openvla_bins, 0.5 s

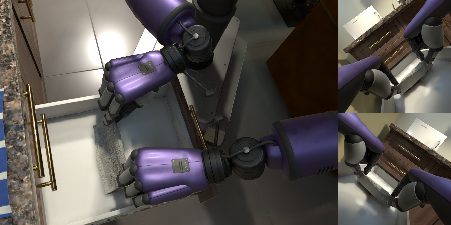R -176 15 869, -56 56 62, -67 13 -73, 0, tips 29 66 219, 31 93 221, 11 79 109, -18 75 98, -39 73 89. L -119 185 800, -62 42 67, 77 18 61, 0, tips 26 -66 219, 29 -92 220, 11 -79 109, -18 -75 98, -39 -74 89. Camera 1373, 19 -42 -89

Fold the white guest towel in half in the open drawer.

133 129 134 129 130 128 0 128 128 128 128 128 128 128 128 128 128 128 128 128 128 128 133 128 135 128 130 127 0 128 128 128 128 128 128 128 128 128 128 128 128 128 128 128
